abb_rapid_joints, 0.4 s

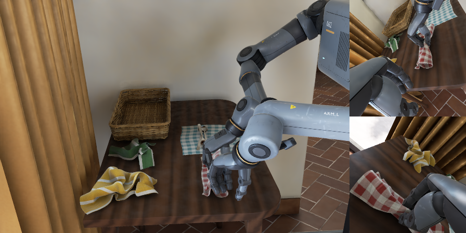R joints 56 22 -88 95 17 -77 97, 512 93 34, 1 0 -100, 100 3 1, 1, tips 17 34 124, 24 52 125, 6 50 125, -13 48 121. L joints 7 74 -14 110 96 -59 -42, 503 333 123, 0 0 -100, -50 87 0, 28, tips 17 -24 123, 25 -69 125, 6 -68 124, -15 -69 121. Torso joints 660. Base. Camera 647 1064 648, -1 -92 -40, -100 3 -4
T_ROB_R: MoveAbsJ [55.6,21.5,-87.6,94.8,17.2,-76.7,97.4], vmax, fine, tool0;
T_ROB_R: g_MoveTo 1.2;
T_ROB_R: Set_thumb [16.9,33.6,124.0];
T_ROB_R: Set_index [23.9,52.4,125.2];
T_ROB_R: Set_middle [5.6,50.2,125.2];
T_ROB_R: Set_ring [-12.7,48.1,121.2];
T_ROB_L: MoveAbsJ [6.6,73.7,-14.0,109.7,96.3,-59.2,-42.3], vmax, fine, tool0;
T_ROB_L: g_MoveTo 27.6;
T_ROB_L: Set_thumb [16.5,-24.4,123.1];
T_ROB_L: Set_index [25.5,-68.7,124.6];
T_ROB_L: Set_middle [5.6,-68.3,124.3];
T_ROB_L: Set_ring [-14.5,-68.7,121.1];
Set_torso [659.7];
Set_base [0.0,0.0,0.0];

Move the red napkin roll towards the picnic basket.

T_ROB_R: MoveAbsJ [56.5,22.9,-85.5,98.2,18.7,-79.3,96.1], vmax, fine, tool0;
T_ROB_R: g_MoveTo 0.0;
T_ROB_R: Set_thumb [17.9,48.1,120.1];
T_ROB_R: Set_index [22.9,43.7,122.4];
T_ROB_R: Set_middle [5.6,45.6,123.2];
T_ROB_R: Set_ring [-12.2,47.7,121.3];
T_ROB_L: g_MoveTo 27.7;
T_ROB_L: Set_thumb [16.4,-24.5,123.1];
T_ROB_L: Set_index [25.2,-68.6,124.6];
T_ROB_L: Set_middle [5.6,-68.4,124.3];
T_ROB_L: Set_ring [-14.8,-68.9,121.4];
